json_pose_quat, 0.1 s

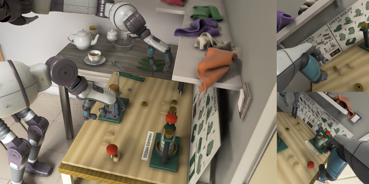R 687 -276 230, 2 1 -100, 93 37 2, 29, tips 24 24 134, 25 92 135, 8 54 93. L 812 195 211, 16 0 -99, -99 3 -16, 32, tips 22 -32 153, 34 -84 154, 9 -84 154. Base. Camera 936 -907 841, -16 80 -58, 97 24 6
{"right": {"position": [0.687, -0.276, 0.230], "rotation": [0.005, 0.562, 0.827, 0.010], "gripper": 0.029, "thumb": [0.024, 0.024, 0.134], "index": [0.025, 0.092, 0.135], "middle": [0.008, 0.054, 0.093]}, "left": {"position": [0.812, 0.195, 0.211], "rotation": [0.060, -0.695, 0.715, -0.056], "gripper": 0.032, "thumb": [0.022, -0.032, 0.153], "index": [0.034, -0.084, 0.154], "middle": [0.009, -0.084, 0.154]}, "base": [0.000, 0.000, 0.000]}

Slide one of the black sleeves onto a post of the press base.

{"right": {"position": [0.687, -0.276, 0.231]}, "left": {"position": [0.845, 0.233, 0.205], "rotation": [0.077, -0.709, 0.698, -0.070], "gripper": 0.033, "index": [0.034, -0.085, 0.154], "middle": [0.009, -0.085, 0.154]}}
